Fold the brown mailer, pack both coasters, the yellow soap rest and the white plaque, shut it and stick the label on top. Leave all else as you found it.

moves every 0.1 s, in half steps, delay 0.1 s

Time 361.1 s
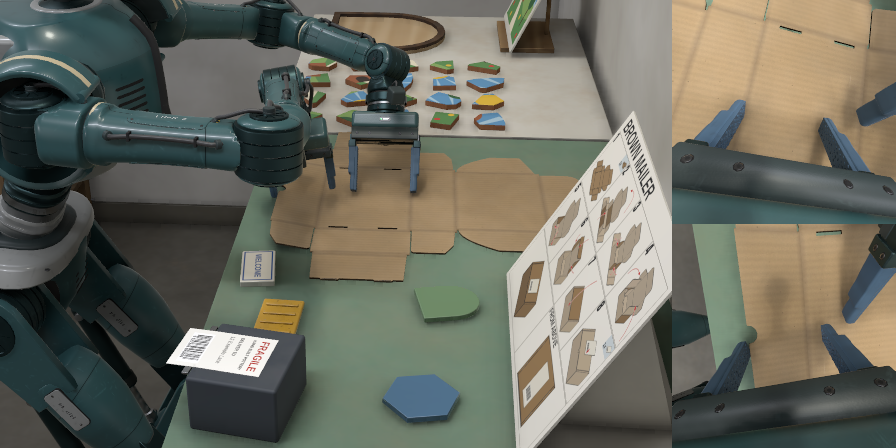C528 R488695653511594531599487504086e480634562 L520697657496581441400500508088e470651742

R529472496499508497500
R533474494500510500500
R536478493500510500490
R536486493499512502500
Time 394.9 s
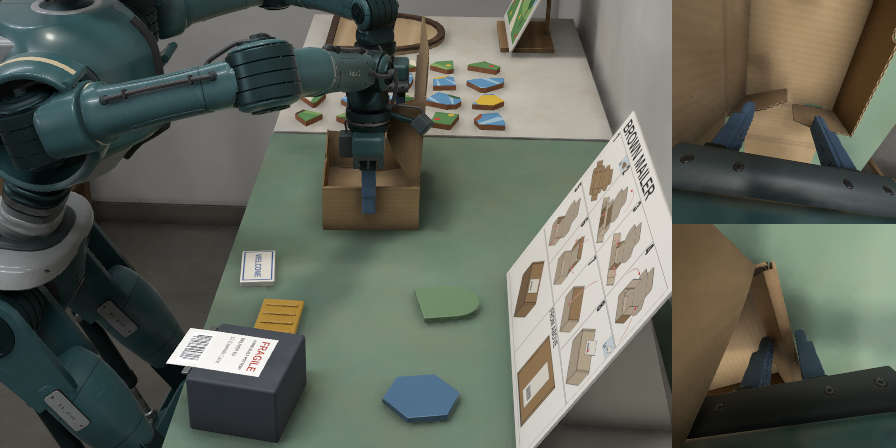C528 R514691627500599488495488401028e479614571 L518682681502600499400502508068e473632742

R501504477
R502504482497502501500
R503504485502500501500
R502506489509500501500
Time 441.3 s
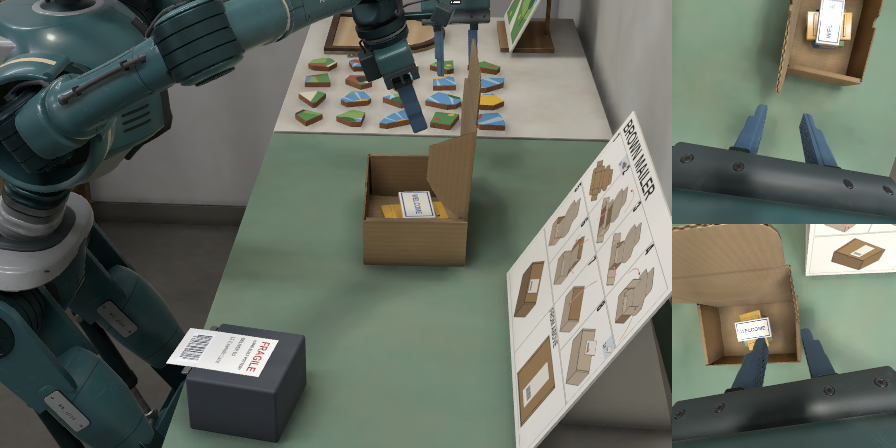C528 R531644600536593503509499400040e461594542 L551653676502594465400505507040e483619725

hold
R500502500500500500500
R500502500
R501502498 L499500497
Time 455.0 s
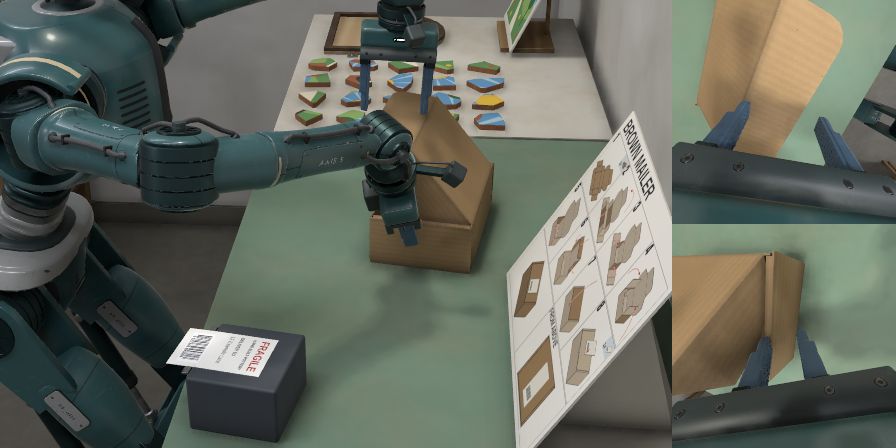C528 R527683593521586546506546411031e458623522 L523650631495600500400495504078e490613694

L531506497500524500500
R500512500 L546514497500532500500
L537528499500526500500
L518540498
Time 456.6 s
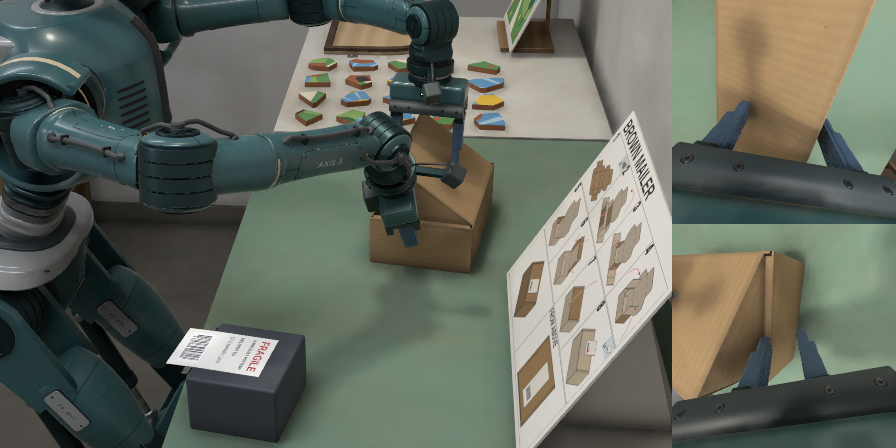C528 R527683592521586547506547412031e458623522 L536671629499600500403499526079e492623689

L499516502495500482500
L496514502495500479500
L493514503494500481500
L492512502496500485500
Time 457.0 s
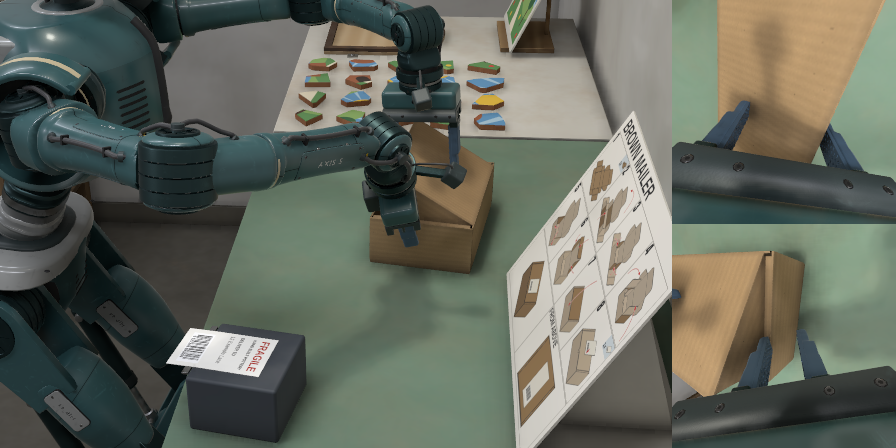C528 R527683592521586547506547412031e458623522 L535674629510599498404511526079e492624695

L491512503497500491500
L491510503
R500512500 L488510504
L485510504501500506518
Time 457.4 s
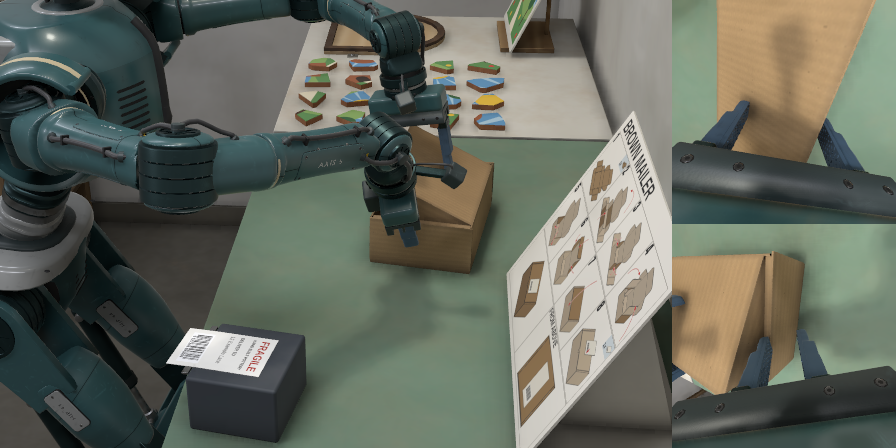C528 R527683592521586547506547412031e458623522 L533675630519598494405520525080e492625701

L488514504503500509500
L492518502503500509500
R498498496 L496522502502500508500
R496480488 L499520502501500506500
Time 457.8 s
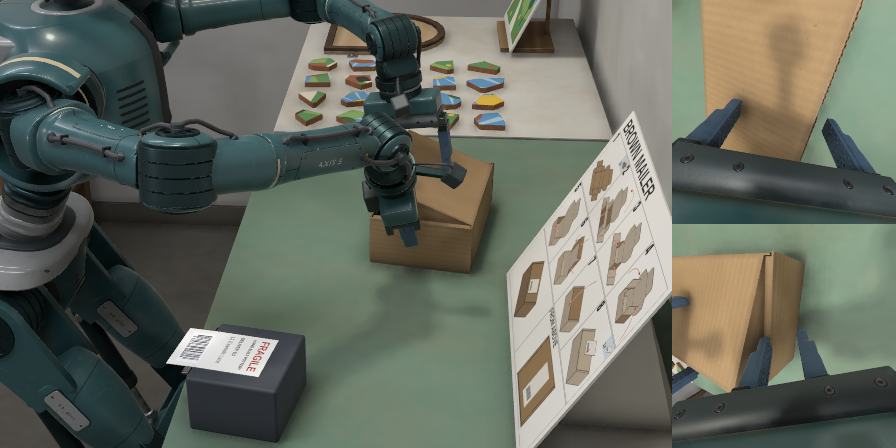C528 R527683592521586547506547412031e458623522 L531677630516599496405517525098e492626701

R492454463 L499518502
R484436435 L497516501
R482446434 L500516500
R488464453e469488479 L500514500
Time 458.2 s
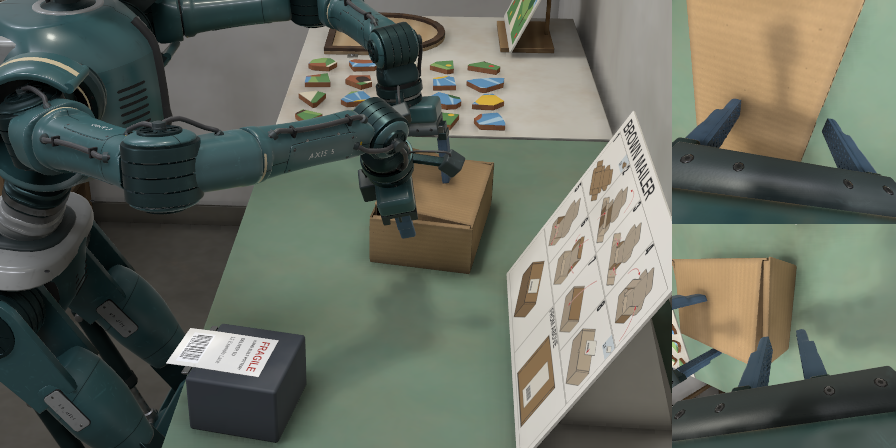C528 R525675585521586546506546411030e452621517 L530680631515599496404515525098e492628701

R495482475 L500512500
L500510500
R501500498
hold
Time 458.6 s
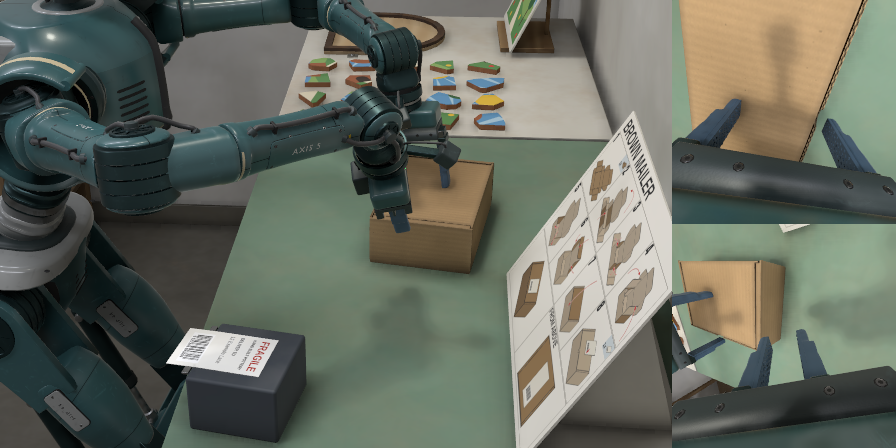C528 R523670578520586546506546411030e448619514 L530682631515599496404515525098e492629701

hold
L500494500e499488497
L500480500
L500458500
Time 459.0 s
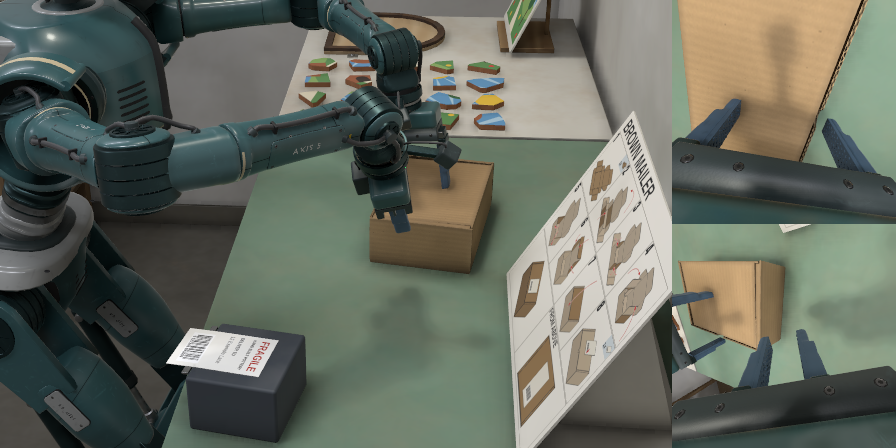C528 R523670578520586546506546411030e448619514 L530681631514599496404515525098e492627701

L500444500
L500452500
L500468500
L500486500
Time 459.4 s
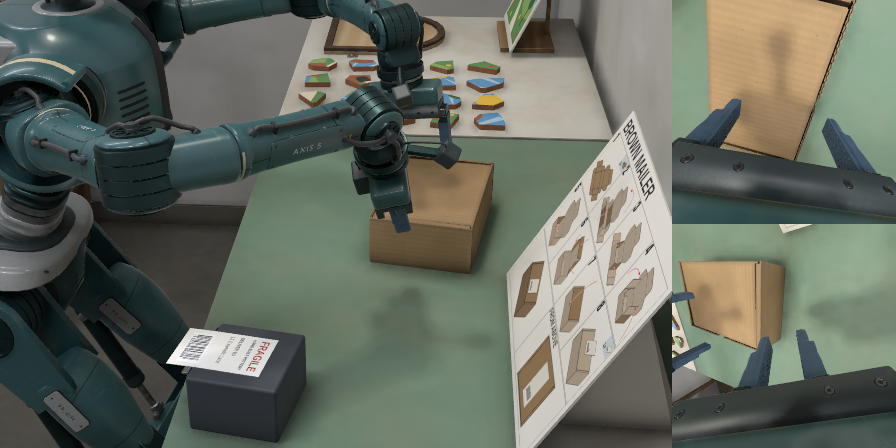C528 R523670578520586546506546411030e448619514 L530672631514599496404514525098e491623701

hold
hold
B500500499
B500500490
B500500473
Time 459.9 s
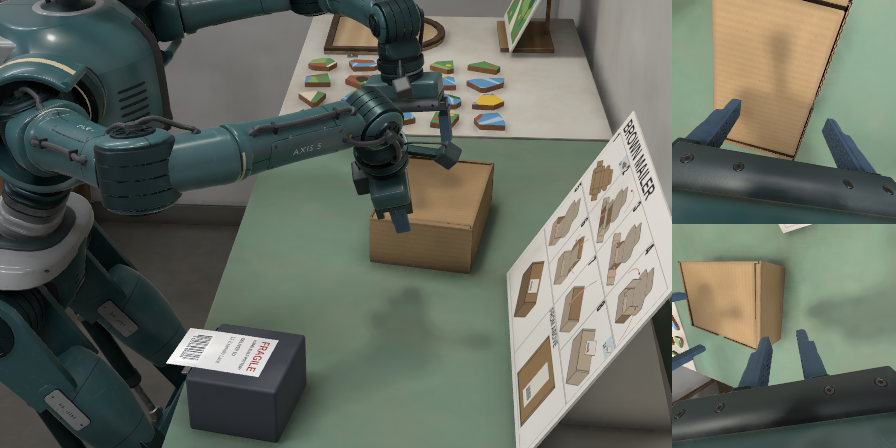C528 R523670578520586546506546411030e448619514 L530670631514599496404514525098e491622700

B500500456
B500500444
B500500440
B499500443
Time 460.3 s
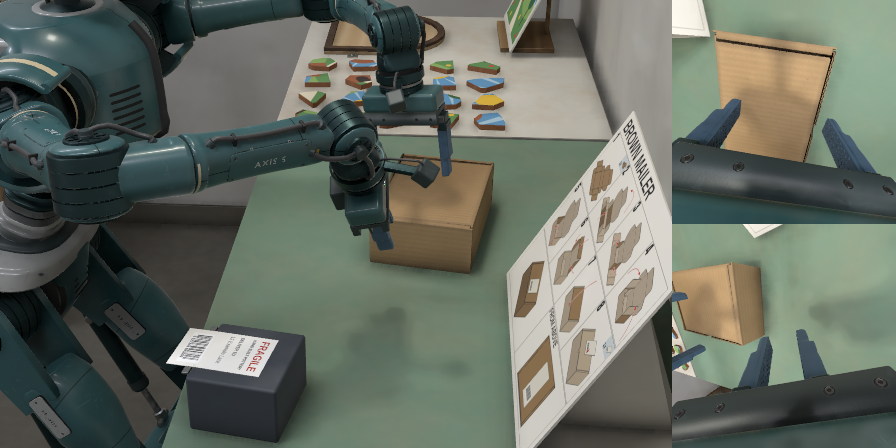C528 R514670561527586543493546411030e427619508 L528670612513599494409514539098e501622684

B499500454
B500500470
hold
hold
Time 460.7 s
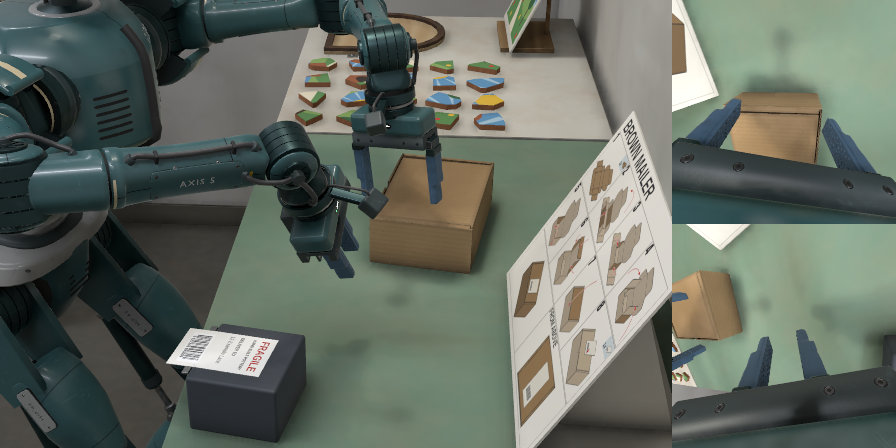C528 R504670547532586539483546413030e415619505 L524670596512599493414514549098e505622674

hold
hold
hold
hold
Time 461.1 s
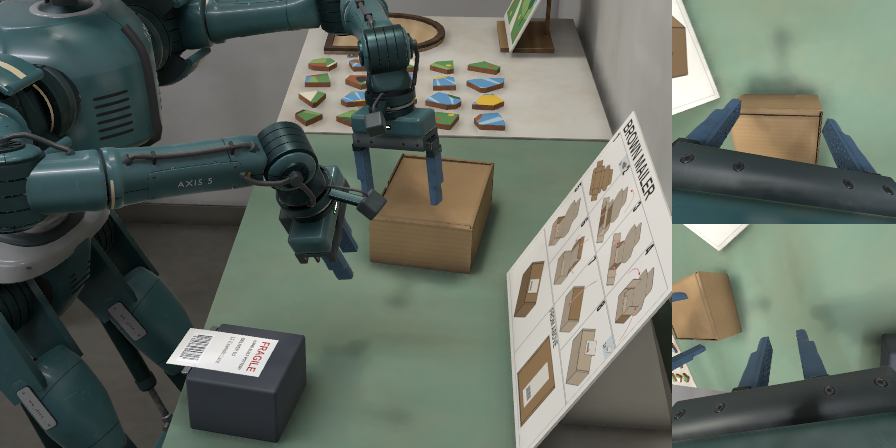C528 R504670548532586539483546413030e415619505 L525670596512599493414514549098e505622674

R498500499498498499500 L501500503500500500460
R488500492491492492500 L507500515499498502460
R474500482482486483500 L516498533498496503460
R454498468470476470500 L529498561497492505460
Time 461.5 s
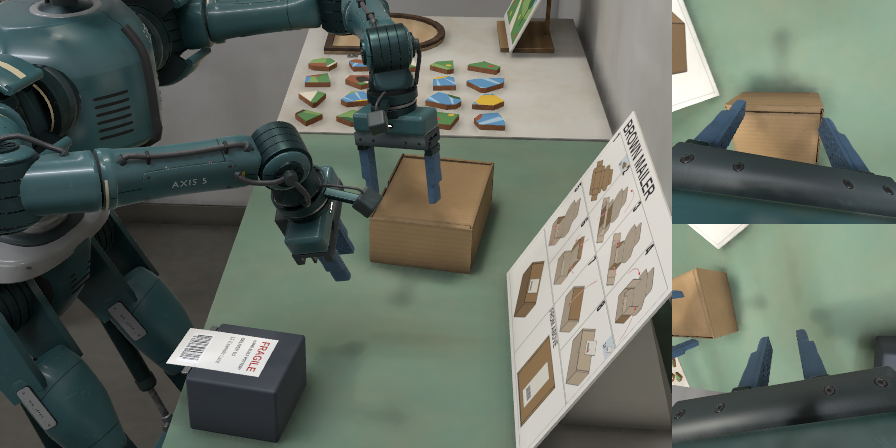C528 R501670546535587535491541409030e411620504 L526670600511599492413514548079e505623677

R439498458459466457500 L540498583497488508460
R433496456454460454500 L545498597496486509460
R431496455452460453500 L549496602496484509500e493506585
R431494455452460453500 L551496603496484509500e490500575
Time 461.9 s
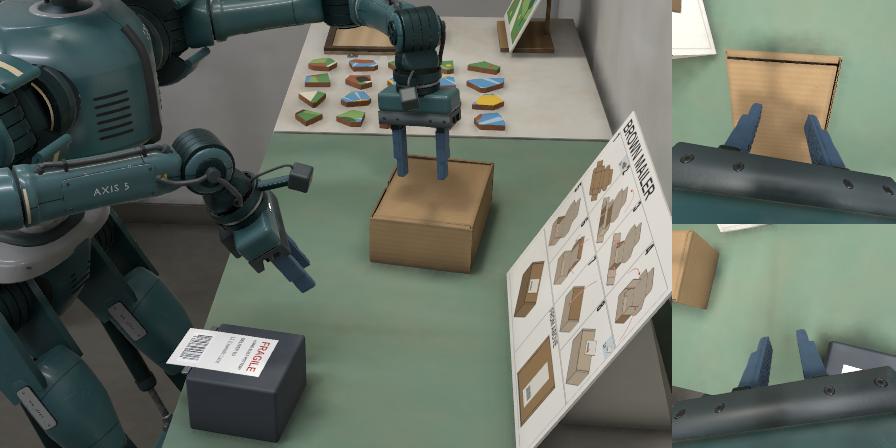C528 R487669536556581520526506404030e386626500 L536670620506599490408509538043e505625694

R428492456452460453500 L549496602496486509500
R430492457452460453500 L547496598496486509500
R431494460453460456500 L543498590497488508500
R437496464457464461500e381552557 L532498563497492505500
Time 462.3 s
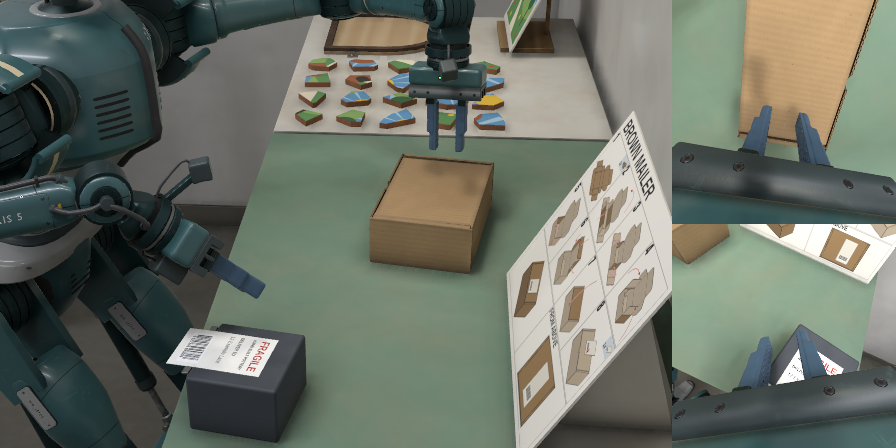C528 R471667528577563514547460422030e356637507 L546669641500599487404504528030e502626708

R447496468462468464500e404548558 L520498538498494503500
R450496471465470466500e421544559 L513500523
R449500472465472469500e435558562 L507500512502498501500
R449500472465472469500e450574565
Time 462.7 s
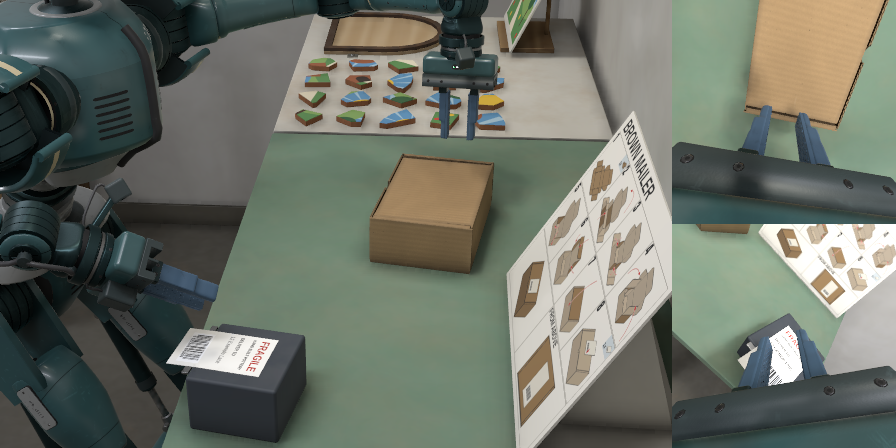C528 R460667521587546518548429448030e338649520 L549669647499599486403502525030e501627711

R449504472465470466500e466584567
R444510472462468464500e481592570
R442514475460466463500
R453512480467472467500
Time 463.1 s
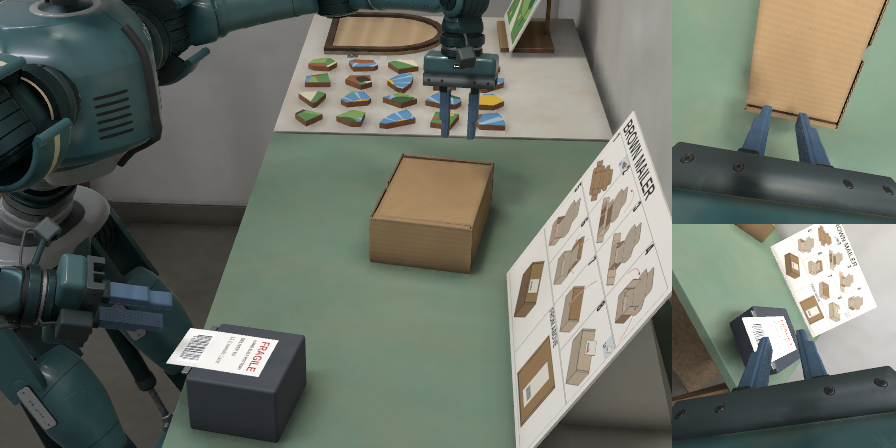C528 R447668516592528529534408480030e333668535 L549668647499599486403502525030e501627710

R469510486477480477500
R483508493488488489500
R494504498495496497500
R500500500
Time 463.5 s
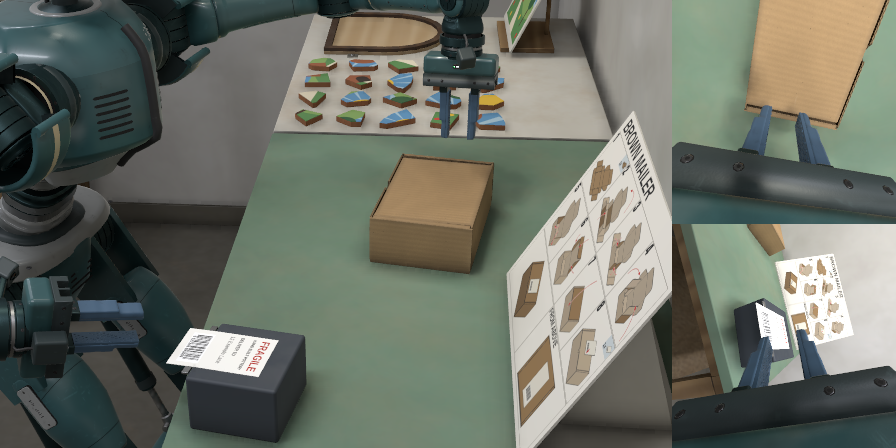C528 R443670514591521536525403493030e335674539 L549669647499599486403502525030e501627710

hold
hold
hold
R506514502
R513528506499502502500
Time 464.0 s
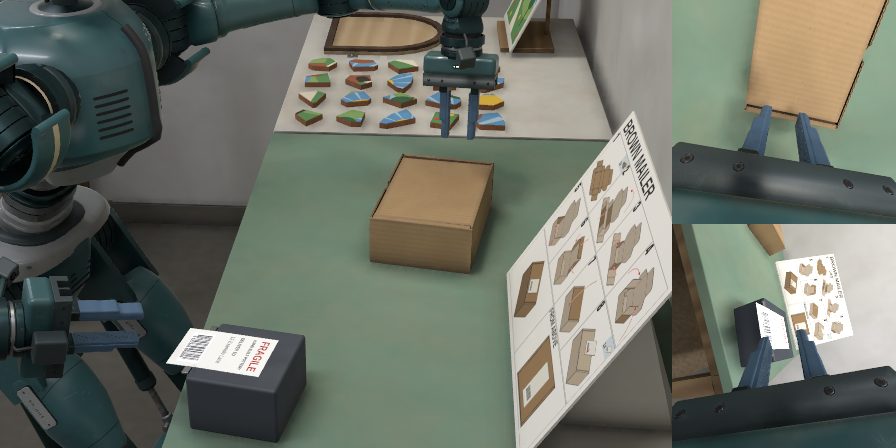C528 R443670514591521535525403493030e334674539 L549669647499599486403502525030e501627710

R524540511500504500500
R530544516
R531532514500502500500
R531518511
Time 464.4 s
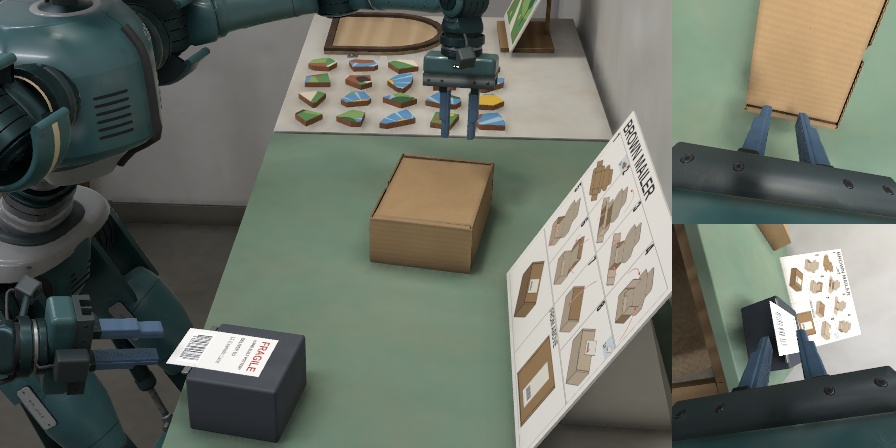C528 R449679517592521534525403493030e336676539 L549669647499599486403502525030e501627710

R529510510
R525506510500500500470
R514502505
hold
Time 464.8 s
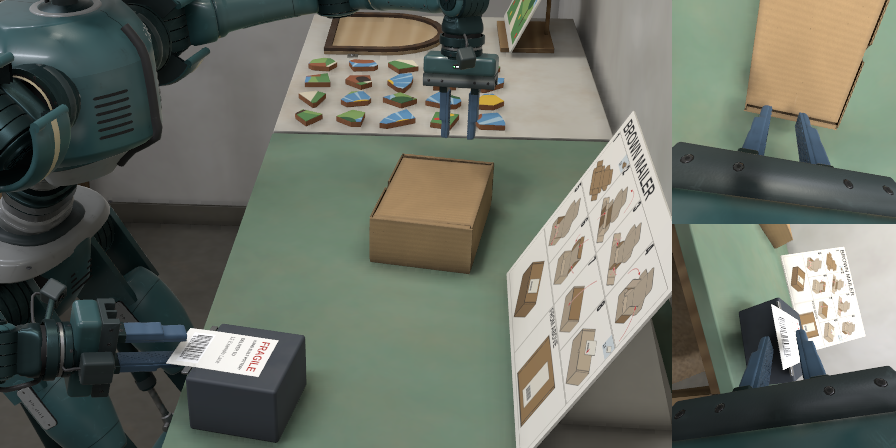C528 R455681519592521534525403493020e339677536 L549669647499599486403502525030e501627710

hold
hold
hold
R499506502501500503500
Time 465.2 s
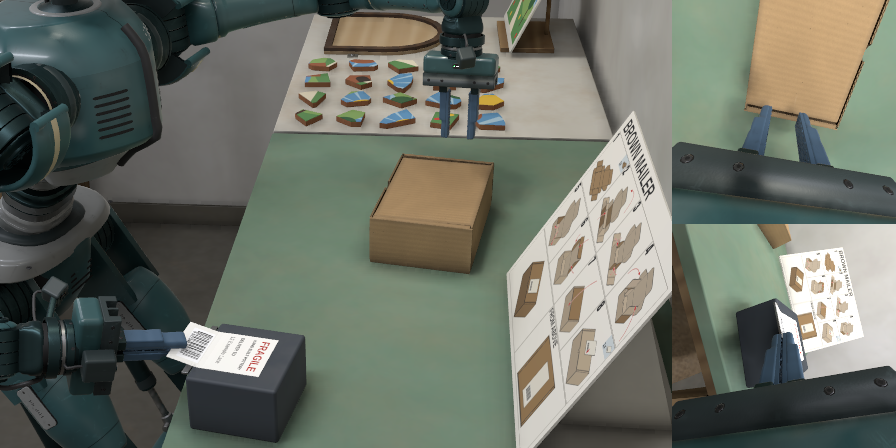C528 R455680519592520533524403493000e339677536 L549669647499599486403502525030e501626710

R500502500
R502496501
R503486499
R504476501
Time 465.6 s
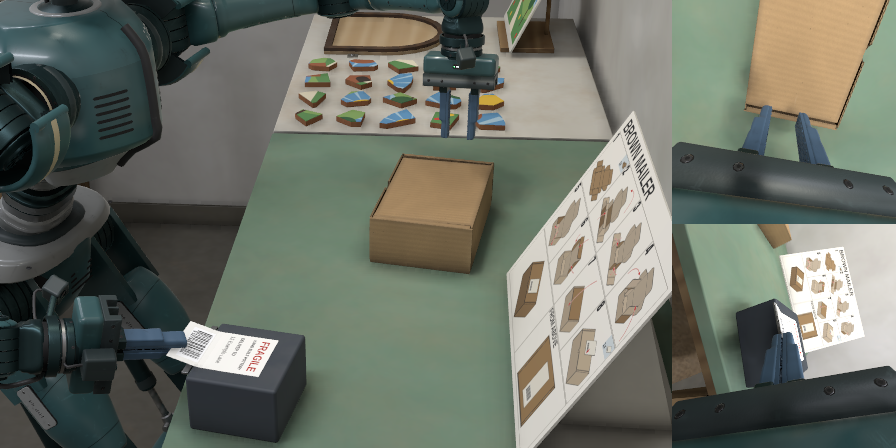C528 R455678519592521533525403493000e339676535 L549669647499599486403502525030e501627710

R507470500
R507464500
R503458499
R500456500
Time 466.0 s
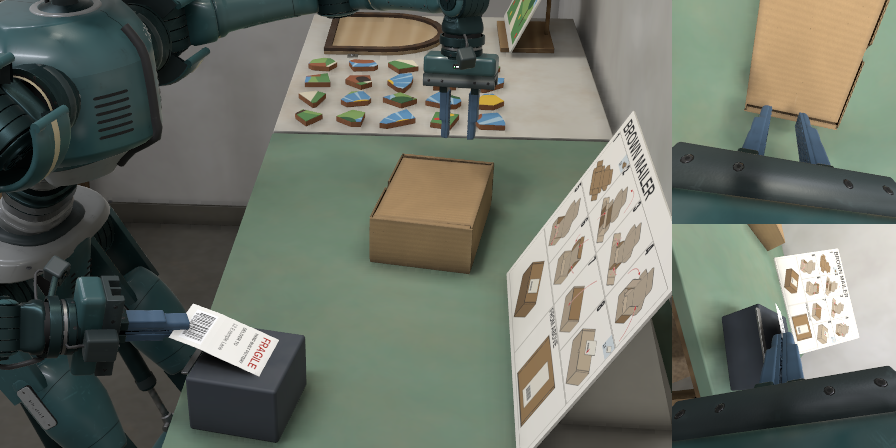C528 R456671519592522533525404493000e339672531 L549669647499599486403502525030e501627710

R493456503
R489458505
R493474503
hold
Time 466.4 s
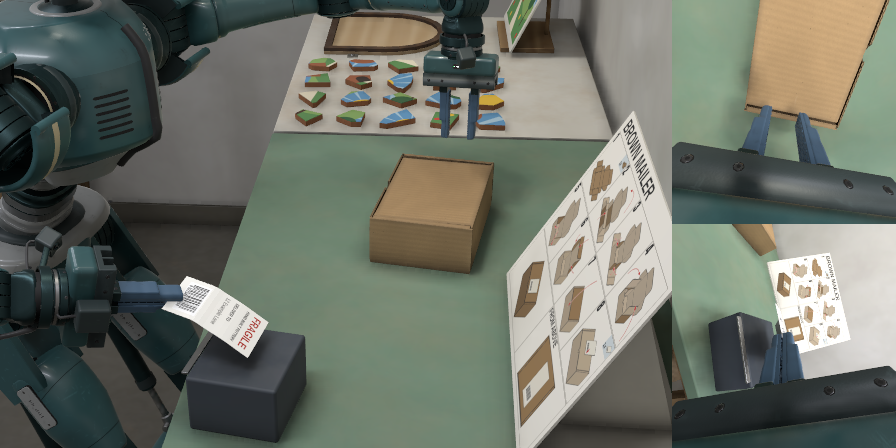C528 R455663519592522533525404493000e338670530 L549669647499599486403502525030e501627710

hold
R500500500
R502500501
R514496515501500503500
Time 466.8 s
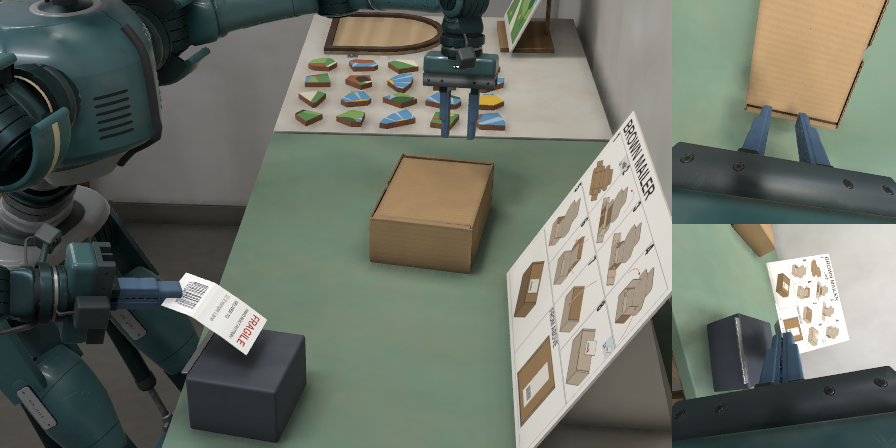C528 R455662519592522533525404493000e338670530 L549669647499599486403502525030e501627710

R532492531503500507500
R556488553504500512500e527448443
R575484571505500518500e546404415
R583482581505500521500e568368404
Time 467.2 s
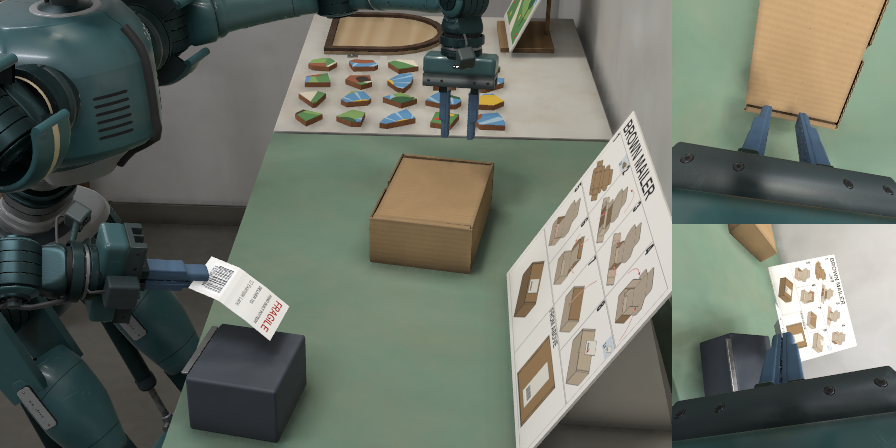C528 R464660527590527534532406491000e341663523 L549669647499599486403502525030e501627710

R585480588505498521500e595368410
R586480590506498519500
R584482589508500517500
R582484593506500516500
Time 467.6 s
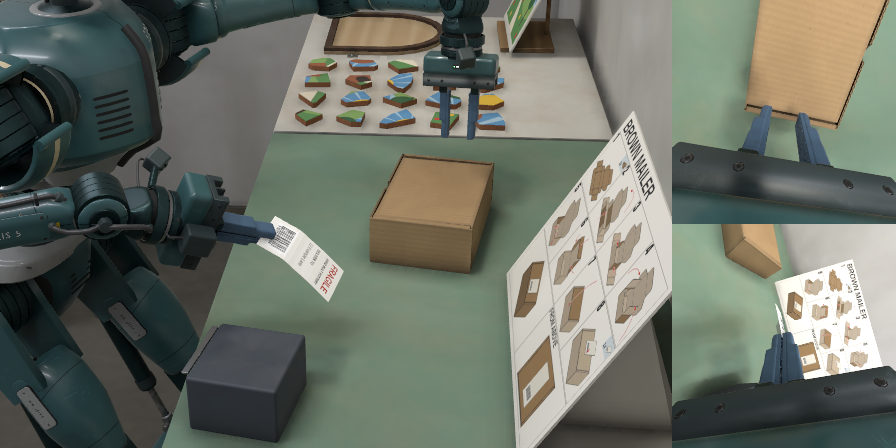C528 R483656546585539536546412488000e361637504 L549669647499599486403502525030e501627710

R583486595504500512500
R581492597502500508500
R578496602502500504500
R573500603501500498500
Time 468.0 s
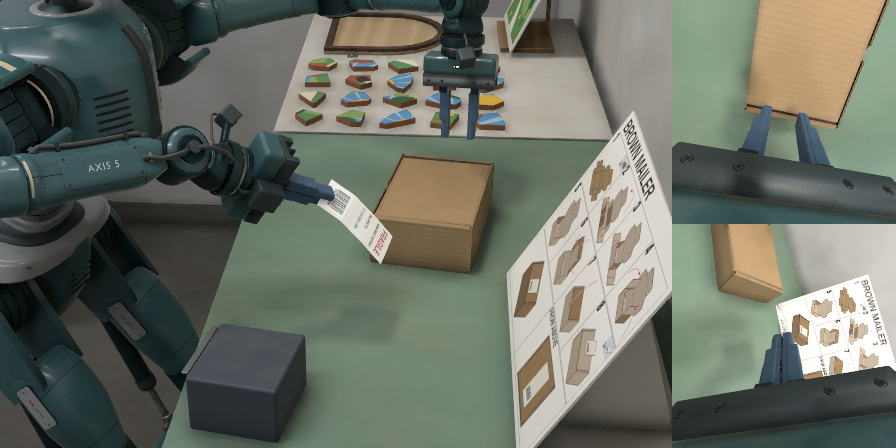C528 R501654566581546537554417486000e393620501 L549669647499599486403502525030e501627710

R570504606499500494500
R565510610498502489500
R560514611498502482500e623544558
R557518612496500478500
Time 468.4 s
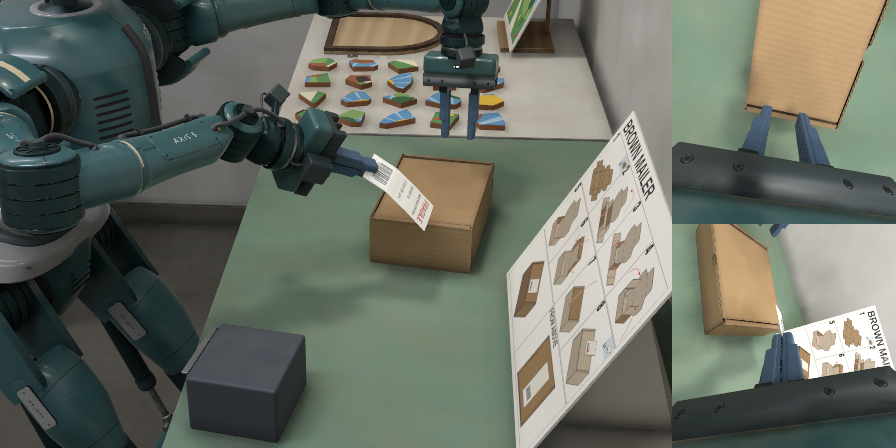C528 R517657593584541537548413488000e429624512 L549669647499599486403502525030e501627710

R552522611495500475500
R551524610495502475500
R547522605495502475500e579564590
R537518584496502481500e556546574
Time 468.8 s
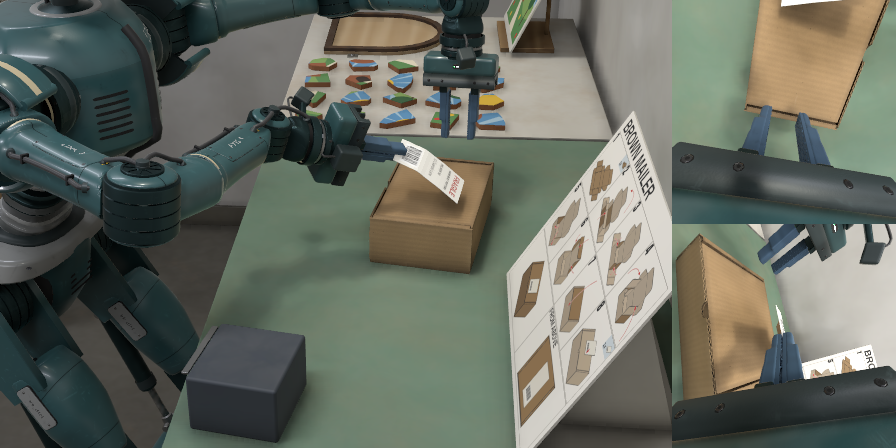C528 R528662617589527536532405492000e450637530 L549668647499599486403502525030e501626710

R526512557497502486500e535534555
R515506527498502492500e517518528
hold
hold
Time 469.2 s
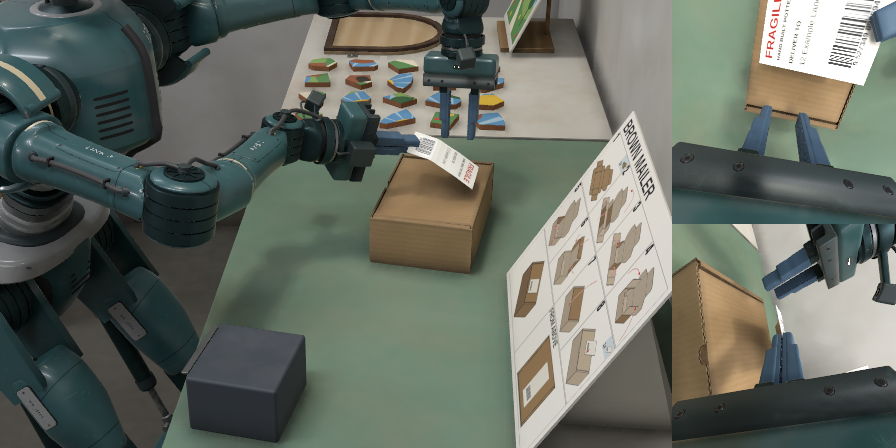C528 R532664625591521535525404493000e455642537 L549669647499599486403502525030e501627710

L500500500
hold
R501508498
R499526494
R495542489 L499500494
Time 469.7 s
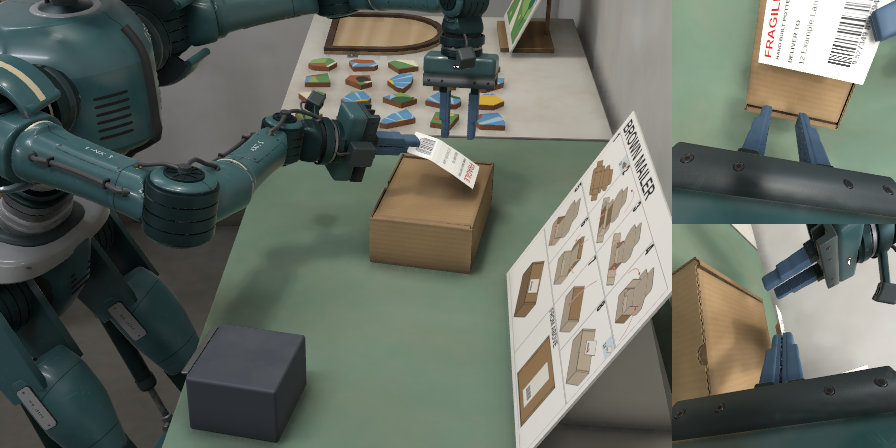C528 R532665625591521535525403493000e454644537 L549669647499599486403502525030e501627710

R491550492 L496502481
R489552495 L493502457
R488544499 L488504426e513494453
R492532502 L484512407e515494435
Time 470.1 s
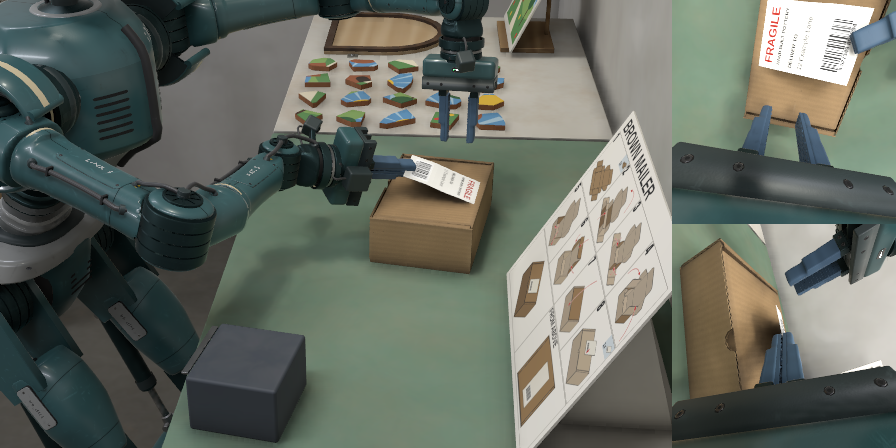C528 R530675624591522535525403493000e452650536 L549669643499599486403502525030e502627707

R494516501 L483528408
L486540428498498499500
L492542458
L497538483
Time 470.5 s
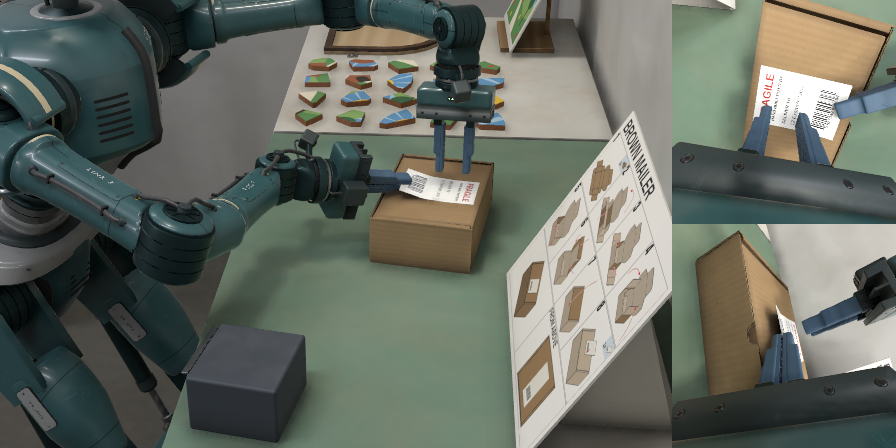C528 R529679624591521535525403493000e452654536 L545674624499599486403503525030e505628694

L499528494
L498520499
hold
hold
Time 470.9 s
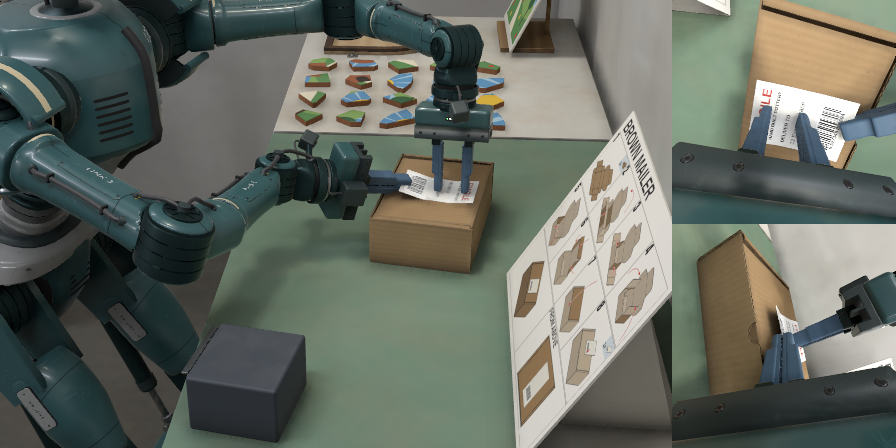C528 R528679624591522535526404493000e452654536 L545680622500599486403503524030e506631693

hold
R500492500501500498510 L500510500502500504500
R500490500501498498509 L500510500503500507500
hold
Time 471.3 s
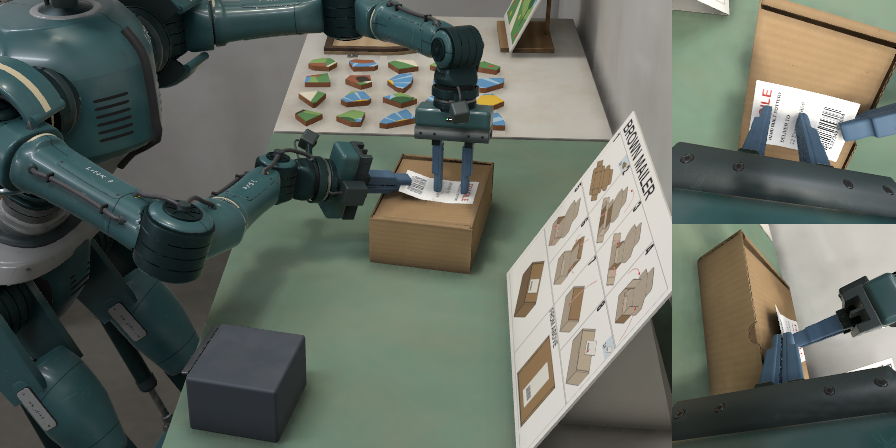C528 R529678624591522535526404493006e452653536 L545680622497599487403500524030e506631692

R496502499
R482502495 L500508500497500493500
R464500485500500500531e485498480 L499506502496500488500
R447488461e470486455 L496492502499502494500
